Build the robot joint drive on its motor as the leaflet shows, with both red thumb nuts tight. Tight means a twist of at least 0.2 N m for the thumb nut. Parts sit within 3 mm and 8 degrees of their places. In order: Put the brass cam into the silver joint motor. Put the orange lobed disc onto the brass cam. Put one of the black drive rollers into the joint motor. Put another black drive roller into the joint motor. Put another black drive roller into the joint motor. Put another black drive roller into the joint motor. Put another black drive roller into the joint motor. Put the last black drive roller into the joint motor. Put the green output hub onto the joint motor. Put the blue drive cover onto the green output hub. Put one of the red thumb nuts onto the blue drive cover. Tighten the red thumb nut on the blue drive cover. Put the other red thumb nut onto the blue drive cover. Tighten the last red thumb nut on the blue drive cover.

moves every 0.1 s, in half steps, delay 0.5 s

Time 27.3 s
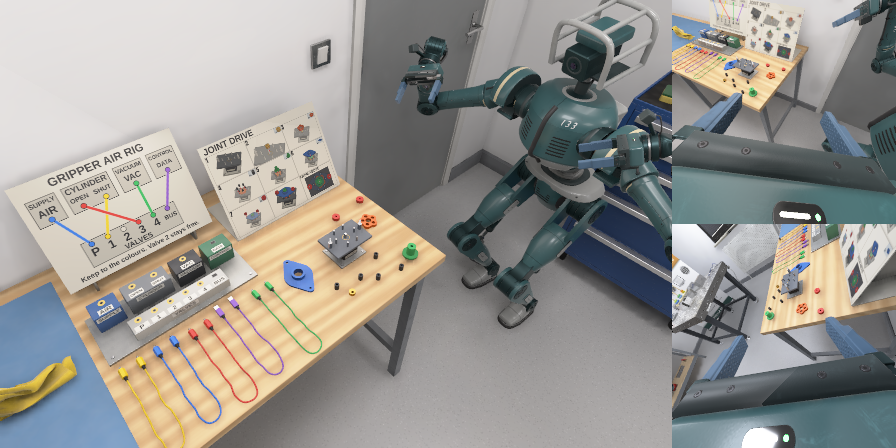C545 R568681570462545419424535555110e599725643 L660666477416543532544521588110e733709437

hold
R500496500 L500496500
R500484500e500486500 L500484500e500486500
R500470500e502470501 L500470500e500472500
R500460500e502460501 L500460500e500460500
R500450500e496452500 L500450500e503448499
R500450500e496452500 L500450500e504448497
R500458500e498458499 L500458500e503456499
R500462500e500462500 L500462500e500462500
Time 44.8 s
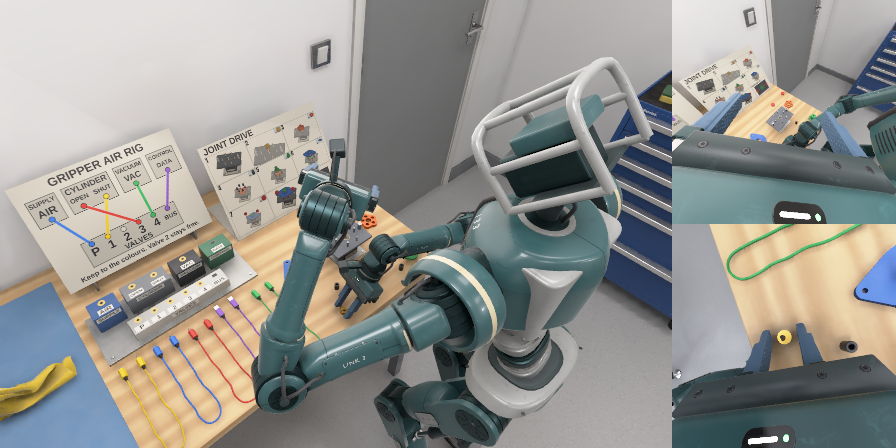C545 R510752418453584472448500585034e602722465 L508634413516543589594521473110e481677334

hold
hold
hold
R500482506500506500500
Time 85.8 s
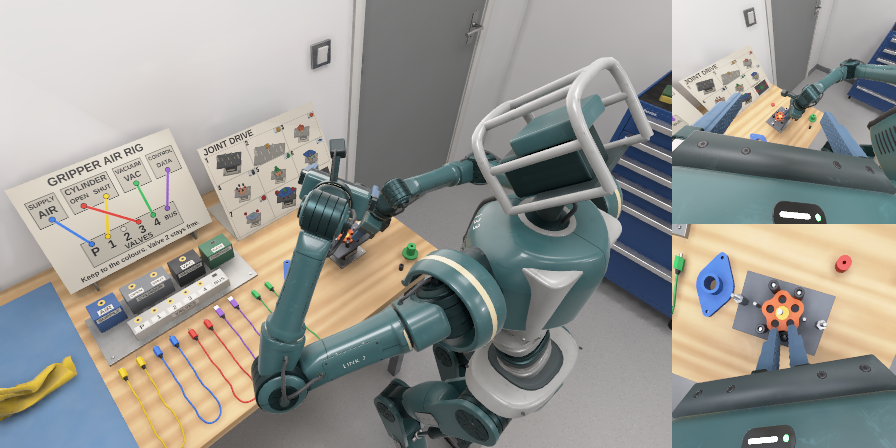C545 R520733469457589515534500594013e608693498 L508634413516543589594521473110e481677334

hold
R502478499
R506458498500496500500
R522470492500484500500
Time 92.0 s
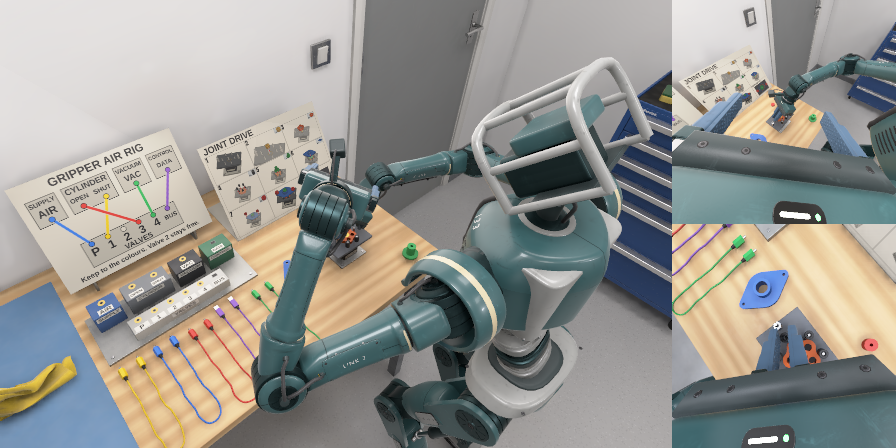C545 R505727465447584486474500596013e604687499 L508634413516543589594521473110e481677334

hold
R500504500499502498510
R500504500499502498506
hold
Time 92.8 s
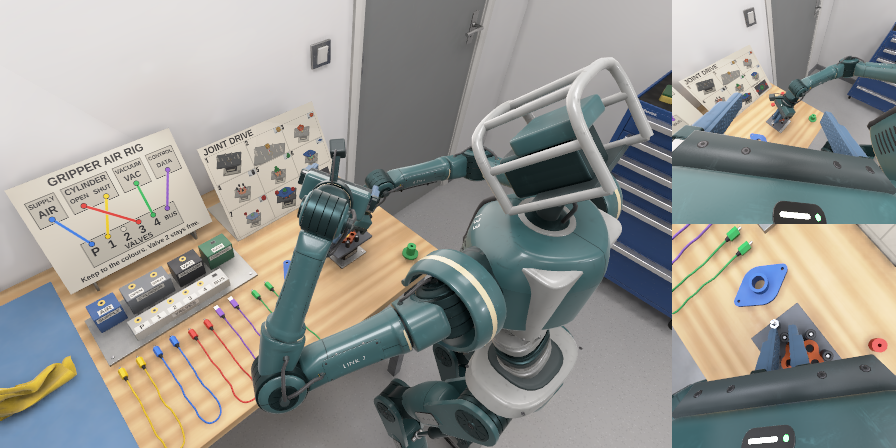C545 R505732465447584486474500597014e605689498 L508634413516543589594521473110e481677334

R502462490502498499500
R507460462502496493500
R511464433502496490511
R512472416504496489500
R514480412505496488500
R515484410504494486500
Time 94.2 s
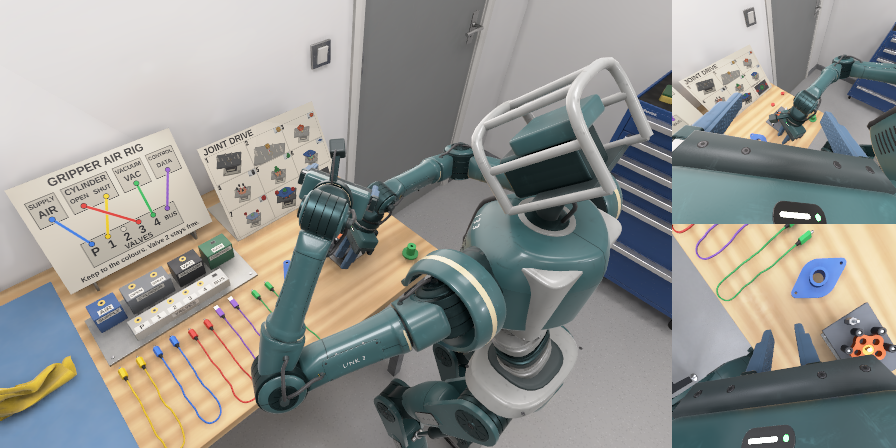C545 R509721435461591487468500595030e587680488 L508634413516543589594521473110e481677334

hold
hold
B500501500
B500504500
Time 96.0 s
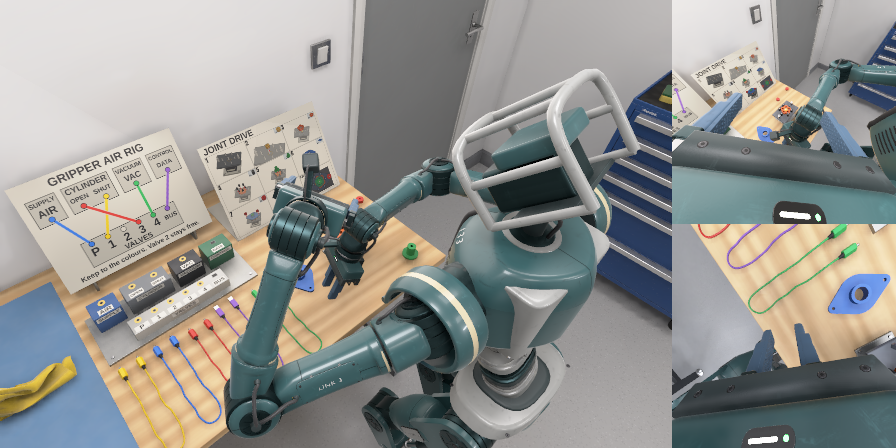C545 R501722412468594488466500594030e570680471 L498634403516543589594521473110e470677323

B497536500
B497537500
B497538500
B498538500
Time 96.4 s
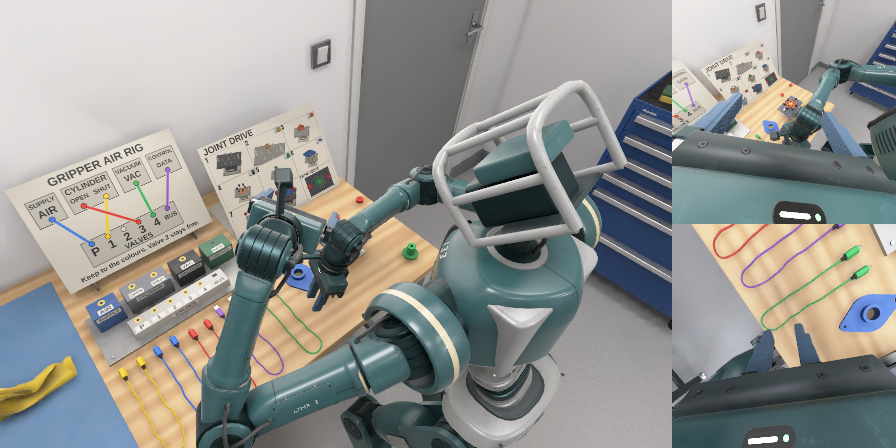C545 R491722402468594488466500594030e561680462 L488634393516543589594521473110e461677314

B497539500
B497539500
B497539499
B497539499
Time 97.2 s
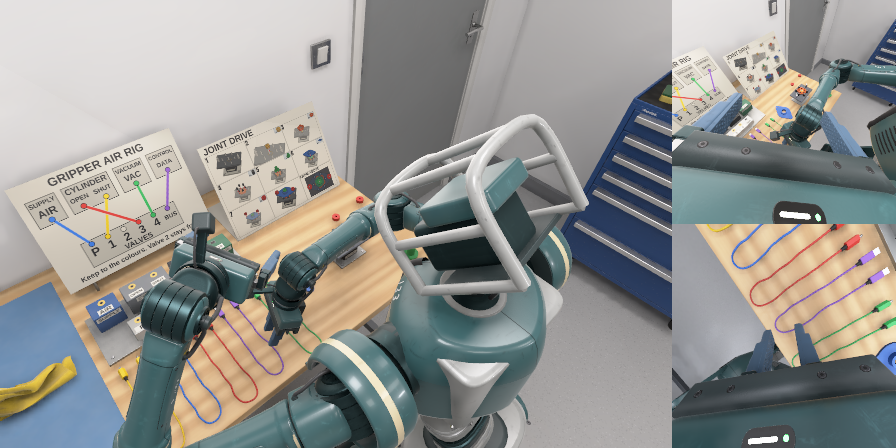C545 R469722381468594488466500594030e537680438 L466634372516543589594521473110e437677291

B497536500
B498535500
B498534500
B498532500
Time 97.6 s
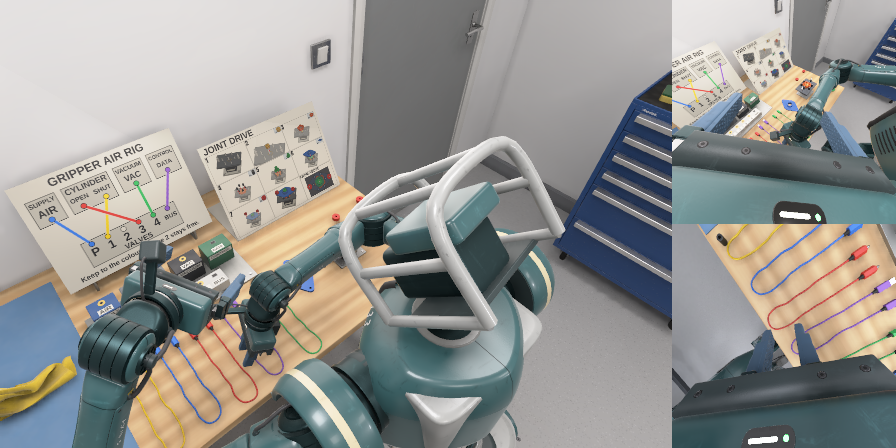C545 R455722367468594488466500594030e525680426 L452634358516543589594521473110e425677279

B497530499
B498528499
B498527500
B498525500
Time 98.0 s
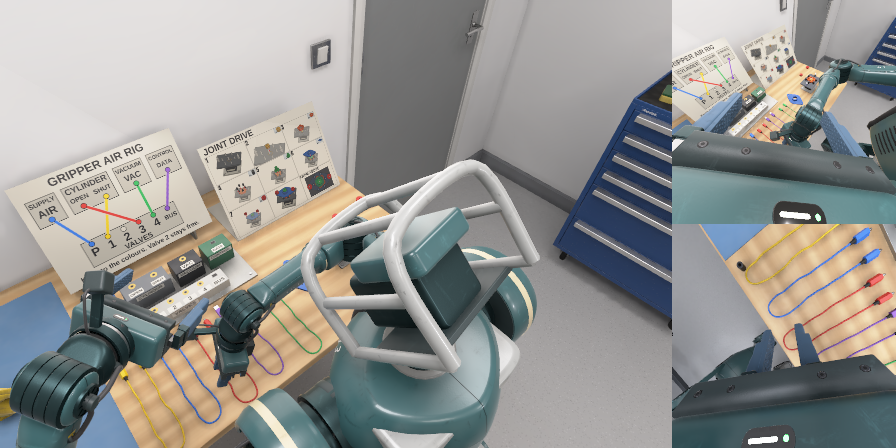C545 R443722356468594488466500594030e513680415 L440634347516543589594521473110e413677268

B498522500
B499520500
B499518500
B499515500
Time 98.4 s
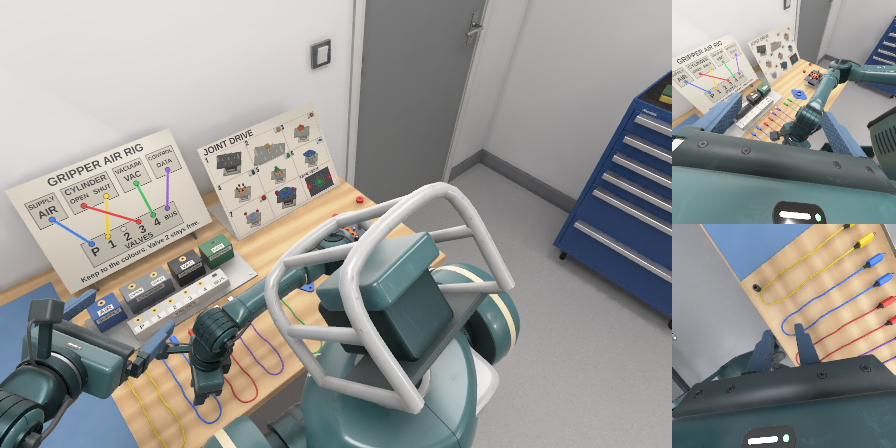C545 R433722347468594489466500594030e504680406 L430634338516543589594521473110e403677259

B499512500
B499510500
B499508500
B499505500
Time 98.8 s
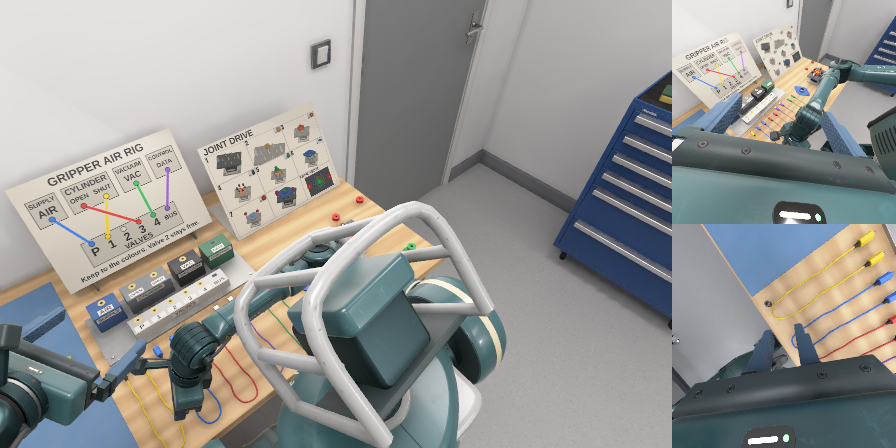C545 R427722340468594488466500594030e496680399 L424634331516543589594521473110e396677252

hold
hold
hold
hold
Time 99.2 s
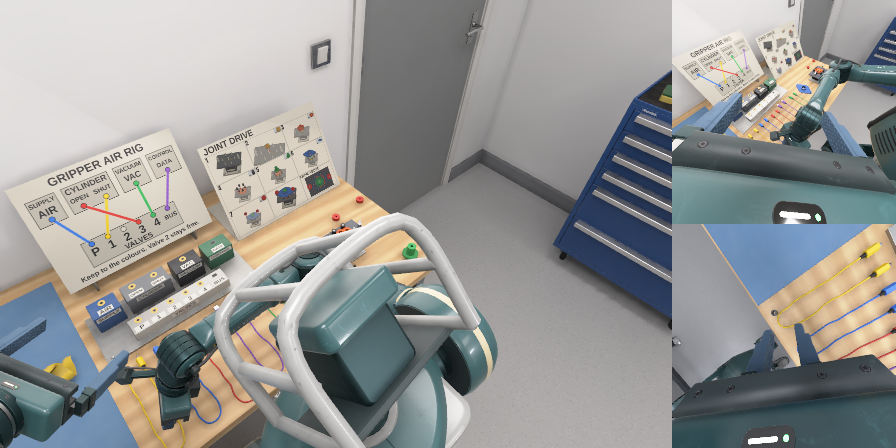C545 R422722336468594488466500594030e492680395 L419634327516543589594521473110e392677248

hold
R496514493500498503500
R490530485497496505500
R485546476495494510500
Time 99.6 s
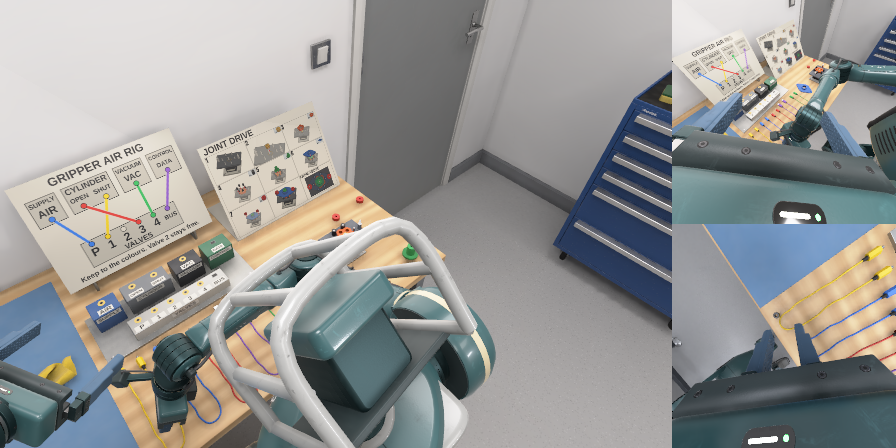C545 R421722335468594488466500594030e491680394 L418634326516543589594521473110e391677247

R481560472495492512500
R481566472495490512500
R483562475495492510500
R490548482497496505500
R496534493500498503500
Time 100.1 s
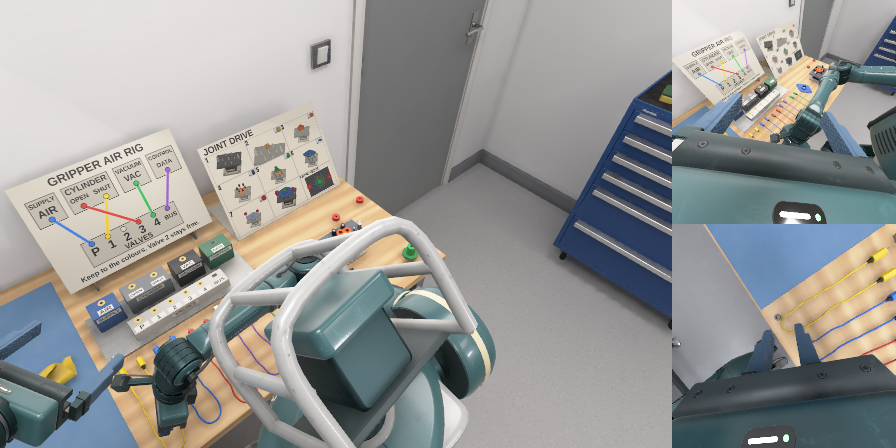C545 R420724334467594488465500594030e491682393 L418634326516543589594521473110e391677247

R500518500
hold
hold
R500500500
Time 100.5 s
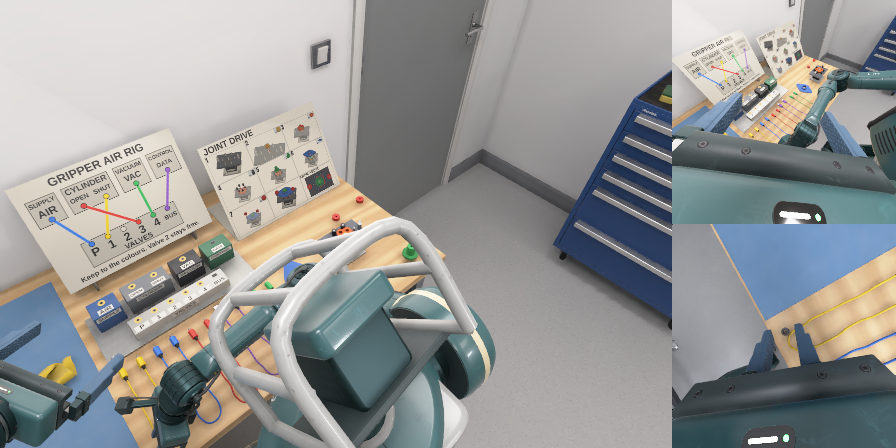C545 R416737328460590482459500591030e492690390 L418634326516543589594521473110e391677247

R500502500
R500512503
R500524503
R500526503
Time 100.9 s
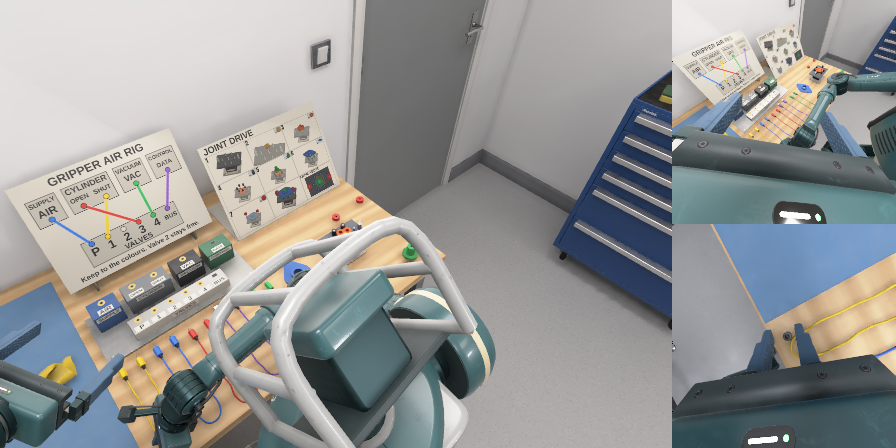C545 R415743326459589481458500591030e492692388 L418634326516543589594521473110e391677247

R500522500
R500512500
hold
hold
R500500500500500500470
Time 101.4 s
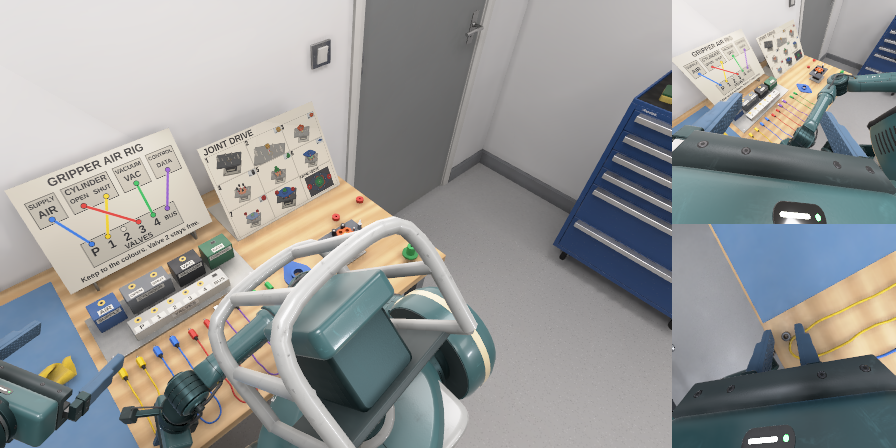C545 R415746327459589481458500591030e493694388 L418634326516543589594521473110e391677247

hold
hold
hold
hold
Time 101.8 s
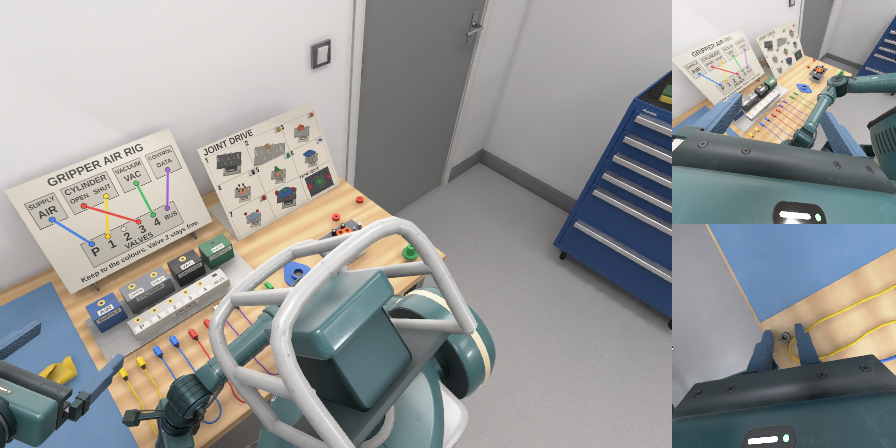C545 R415749327459589481458500591030e493695388 L418634326516543589594521473110e391677247

hold
hold
hold
R509486513
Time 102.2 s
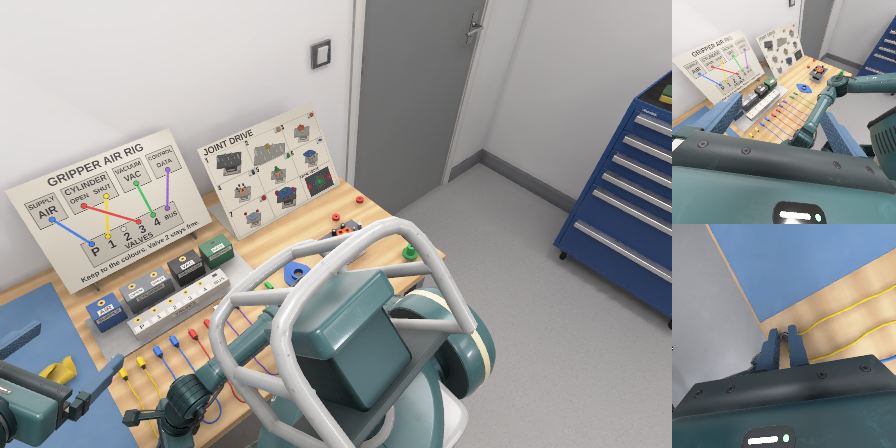C545 R415749327459589481458500591013e493695388 L418634326516543589594521473110e391677247

R519472528
R535472552500502500500
R549478574
R556482583499504498500
R558482585
R556482586500502500500
R556482586500502500500
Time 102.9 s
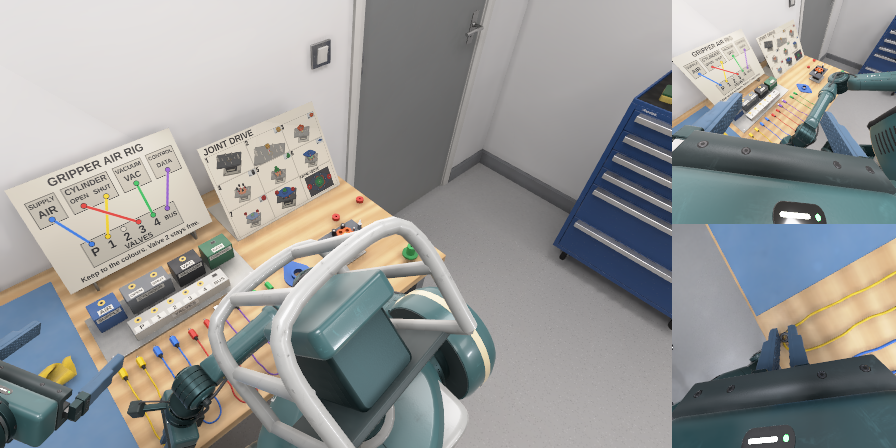C545 R418745331459589481458500591013e495694391 L418634326516543589594521473110e391677247

R555484585499504498500
R555484585
R556484586500502500500
R558484585500502500500
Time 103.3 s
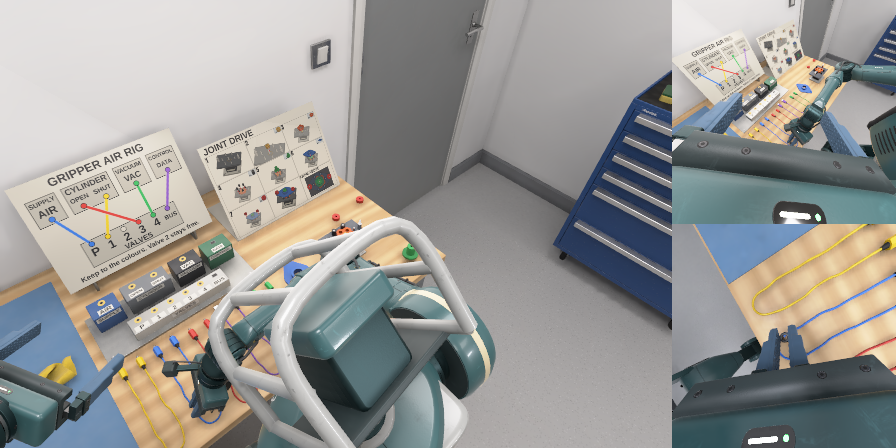C545 R429741347458589482461500592013e509691406 L418634326516543589594521473110e391677247

R556484583499504498500
R555486585
R556486586500502500500e583470510
R556486586500504500500
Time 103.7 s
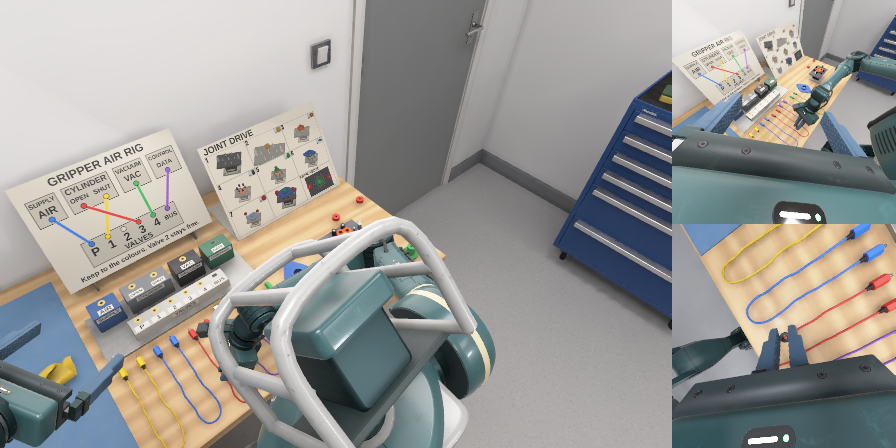C545 R444737368457589483463500593013e528687417 L418634326516543589594521473110e391677247

R556488586
R556488586502502499500
R556488586502504499500
R556488586500504500500
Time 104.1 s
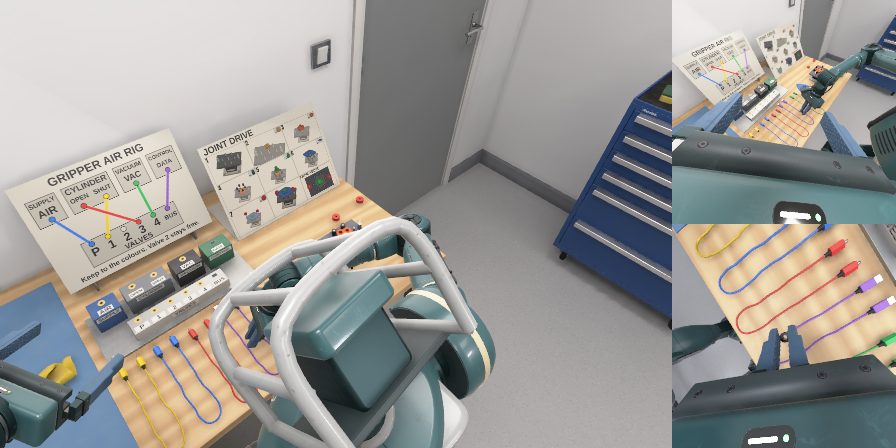C545 R457734387457589483464500593013e548682422 L418634326516543589594521473110e391677247

R556490586
R556490586500502500500
R556490586500504500500
R556490586
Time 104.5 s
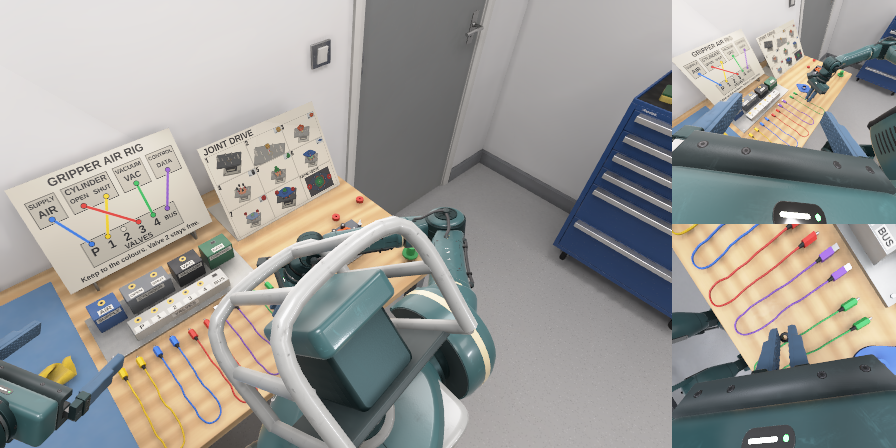C545 R468731403457589485466500594013e566677421 L418634326516543589594521473110e391677247

R556492586502504499500
R556492586
R557492588500504500500
R557492588e510488496
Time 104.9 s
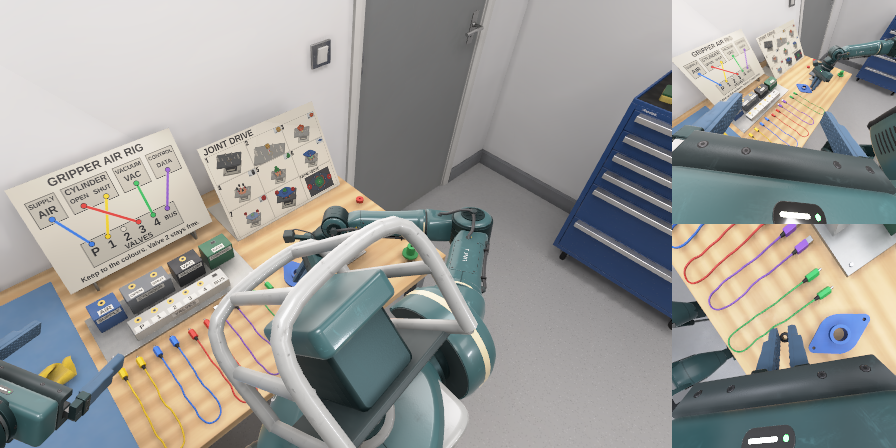C545 R483728425456589486468500595013e579673418 L418634326516543589594521473110e391677247

R558492585502502499500
R556492586502504499500
R557494588
R555496585502502499500
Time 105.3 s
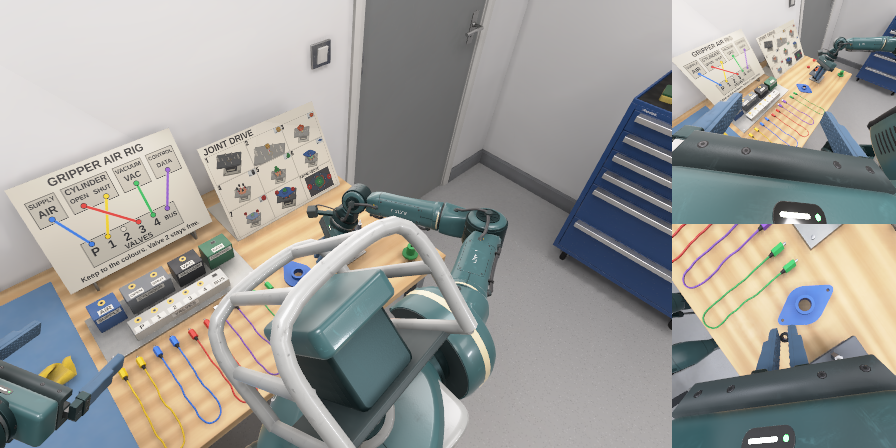C545 R496726443456589487471500596013e585672415 L418634326516543589594521473110e391677247

R550498576502502499500
R541502562502502499500
R523508536
R506514510
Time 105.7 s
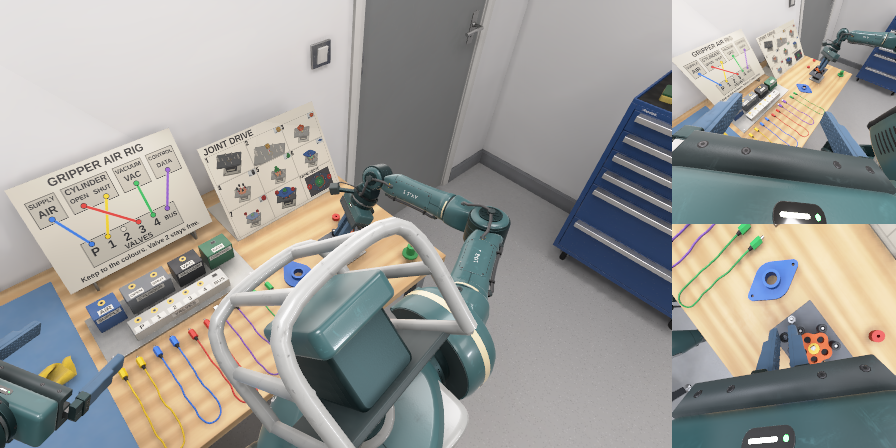C545 R509724462456589488473500596013e586670415 L418634326516543589594521473110e391677247

hold
R500504500500502500500
hold
hold
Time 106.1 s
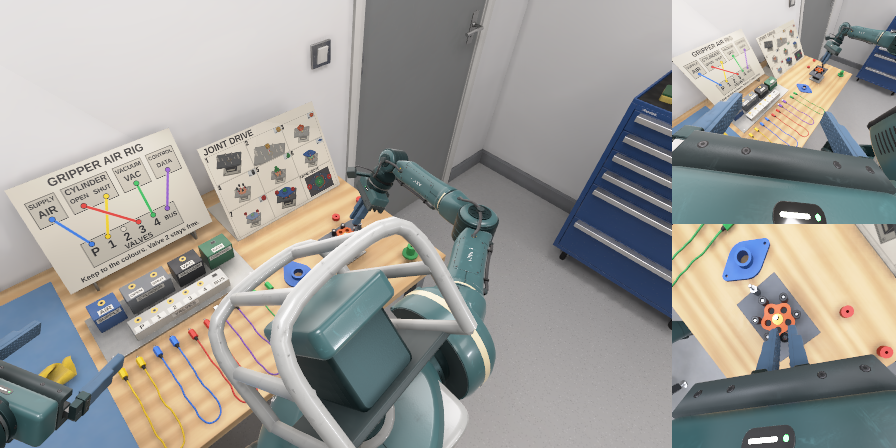C545 R519724477456589488474500597013e580671418 L418634326516543589594521473110e391677247

hold
R498508501
R498516504
R498522504
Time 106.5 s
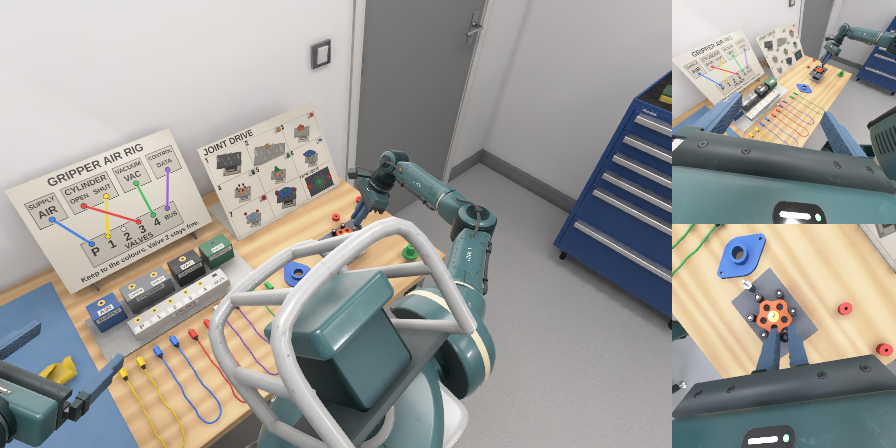C545 R520726477456589489475500597013e580672418 L418634326516543589594521473110e391677247

R500522500
R502530499
R500538500
R497534497
hold
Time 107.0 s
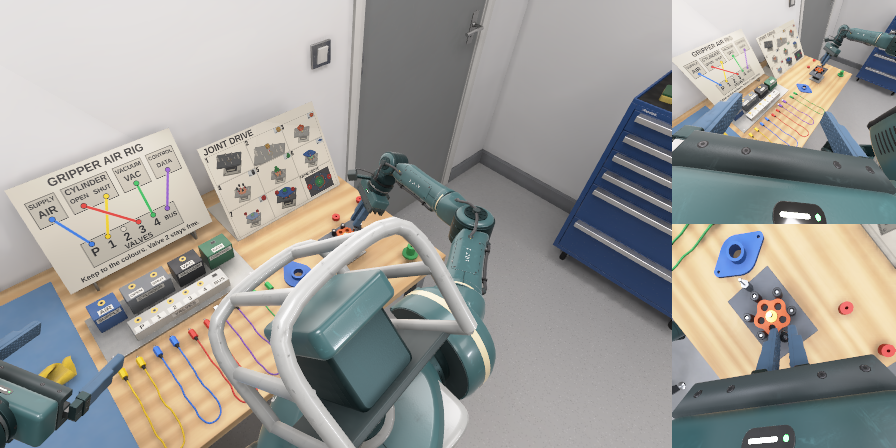C545 R519728478456589489475500597013e579672418 L418634326516543589594521473110e391677247

hold
hold
R496512495
R496498495
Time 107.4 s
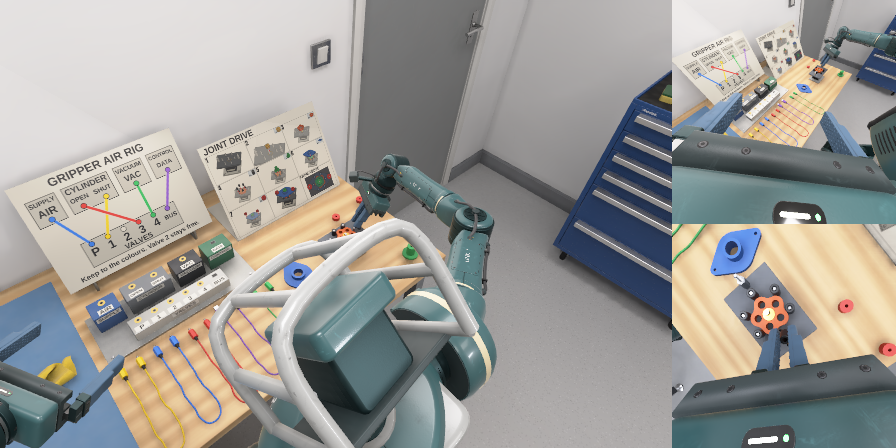C545 R520730478455589489475499597013e579673418 L418634325516543589594521473110e391677247

R495484497
R495472497
hold
hold
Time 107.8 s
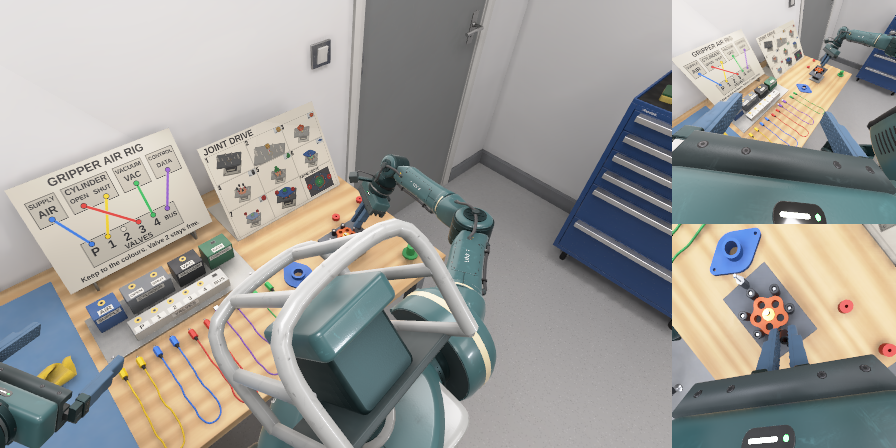C545 R520730478455589490475499597013e579673418 L418634325516543589594521473110e391677247

R501504502
R500502500
hold
hold
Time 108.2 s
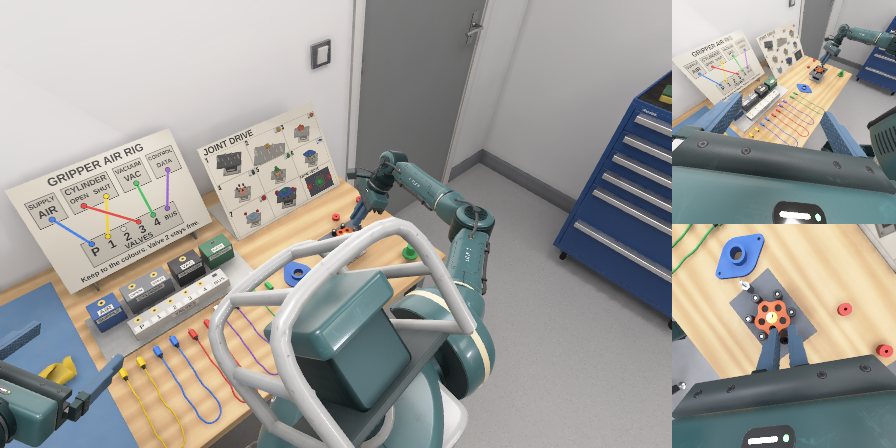C545 R519727478456589489475500597012e579672418 L418634326516543589594521473110e391677247

hold
R503480500502502499500
R507462502502506496500
R520468504502516490500
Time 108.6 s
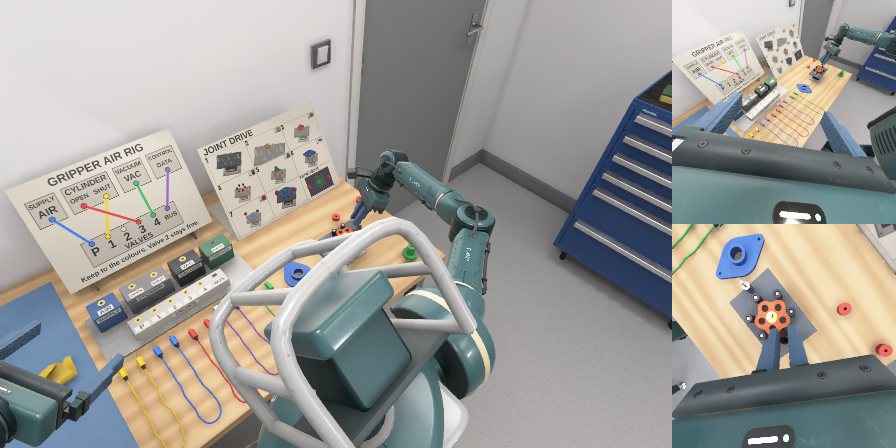C545 R519726478456589489475500597012e579672418 L418634326516543589594521473110e391677247

R531488508503526485500
R535500510501530483500
R535504507501530483500
R536512505500532482500
R538522507499532480500
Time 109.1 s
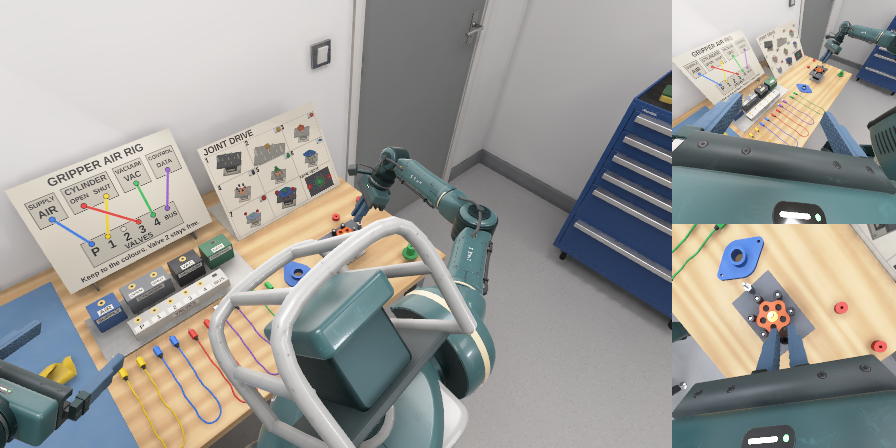C545 R520722478457590490477499597012e580670418 L418634326516543589594521473110e391677247

R538534507499530480500
R536544505499530480500
R537550503497532481500
R537552503496532483500e491504505
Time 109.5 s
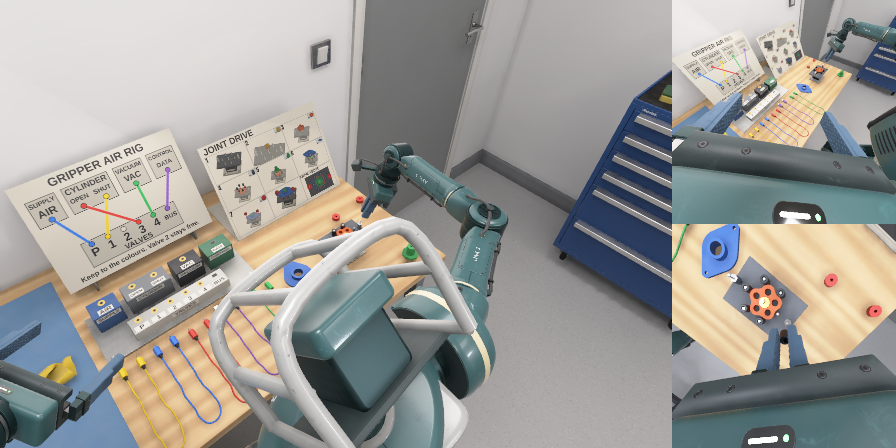C545 R527721480467594499498500600012e585668416 L418634326516543589594521473110e391677247

R538560504496530483500
R535566504494530484500
R525562502495522488500
R514548501496512493500
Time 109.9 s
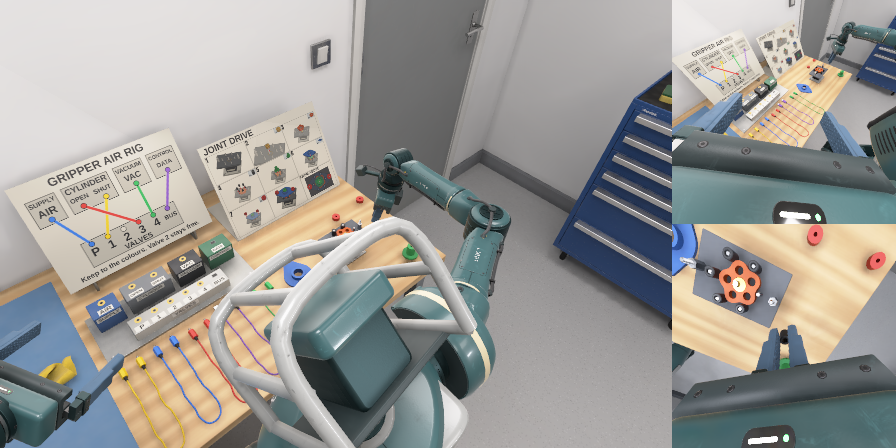C545 R535727481480598504519500598012e586669415 L418634326516543589594521473110e391677247

R507526499499506496500
hold
hold
hold
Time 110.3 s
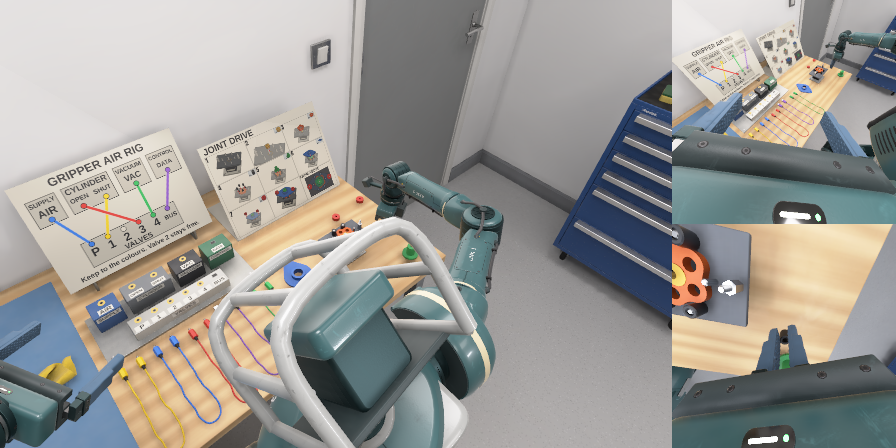C545 R543741481496600502545500589012e583671417 L418634326516543589594521473110e391677247

R500504503
R500510500
R499512498
R500510500
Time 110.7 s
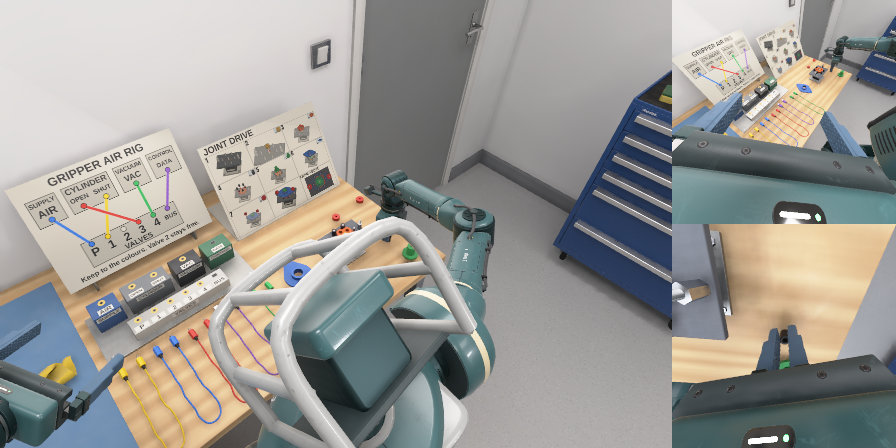C545 R545748481499600501551500586012e581673417 L418634326516543589594521473110e391677247

R500506500
hold
hold
hold
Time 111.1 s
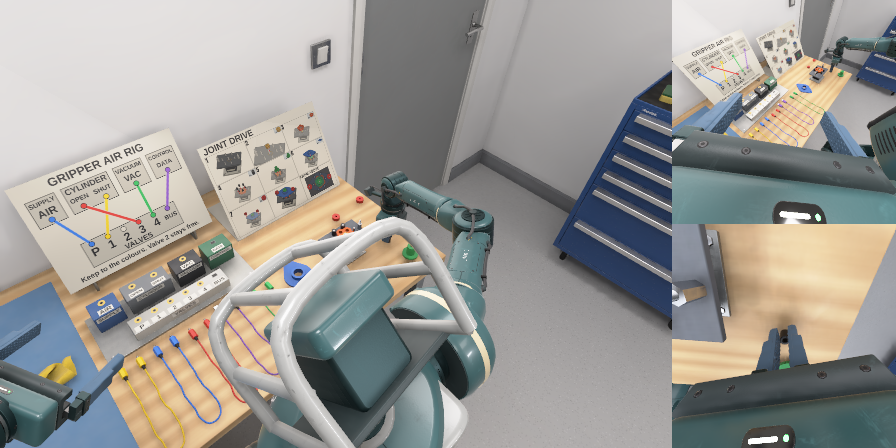C545 R545749482499600501551500586012e580674417 L418634326516543589594521473110e391677247

R500500500500500500511
hold
hold
hold
hold
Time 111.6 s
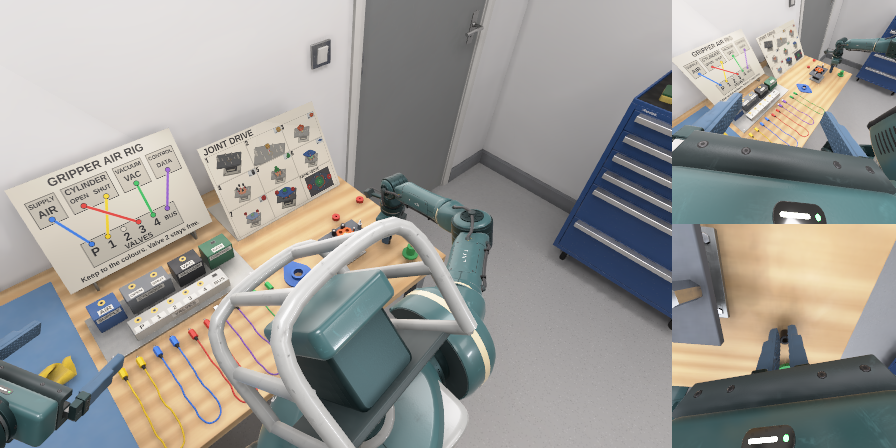C545 R545750481499600501551500586012e580674417 L418634326516543589594521473110e391677247

hold
R500478500
R498458501501504504500
R497464500505516509500
R499482498509526513506
R499492498512530516500
